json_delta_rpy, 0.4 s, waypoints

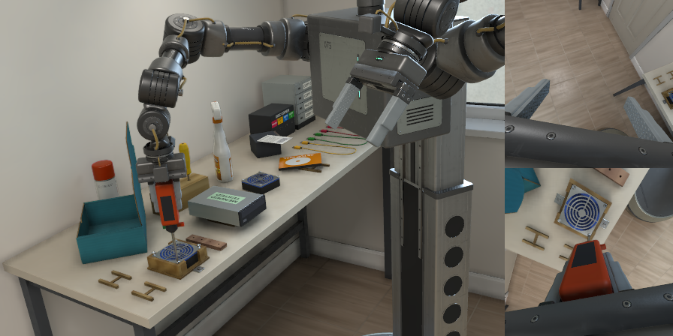R 584 -66 975, 0 0 -100, -96 27 0, 42. L 373 459 1256, 64 3 -76, 2 -100 -2, 110. Base. Camera 790 1183 1520, -30 -88 -35, -93 36 -10

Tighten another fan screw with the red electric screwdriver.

{"right": {"position": {"x": 0.7, "y": -1.5, "z": 8.9}, "rotation": {"roll": -0.4, "pitch": 0.3, "yaw": 5.5}, "grip": 0.29}, "left": {"position": {"x": -0.6, "y": -0.3, "z": 0.4}}}
